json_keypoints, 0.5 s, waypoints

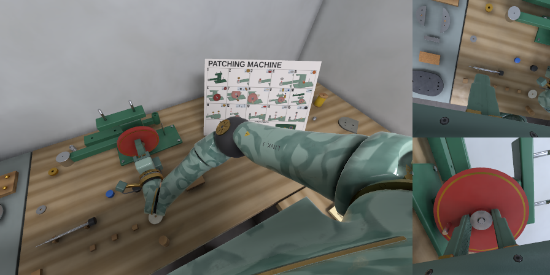R 543 18 95, 100 1 0, 0 1 100, 32. L 428 338 321, 20 -1 -98, 0 -100 1, 0. Base. Head -26 52. Camera 122 -32 603, 55 -27 -79, -44 -90 0
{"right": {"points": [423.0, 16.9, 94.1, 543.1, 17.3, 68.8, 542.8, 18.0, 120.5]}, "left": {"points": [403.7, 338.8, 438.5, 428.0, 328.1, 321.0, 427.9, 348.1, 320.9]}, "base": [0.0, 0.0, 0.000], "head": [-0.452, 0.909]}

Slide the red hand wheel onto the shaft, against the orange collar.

{"right": {"points": [433.4, 16.8, 94.7, 553.6, 17.2, 64.4, 553.3, 18.1, 126.1]}, "left": {"points": [403.2, 338.6, 438.7, 427.5, 327.9, 321.2, 427.5, 347.9, 321.1]}, "base": [0.2, -0.1, 0.000]}
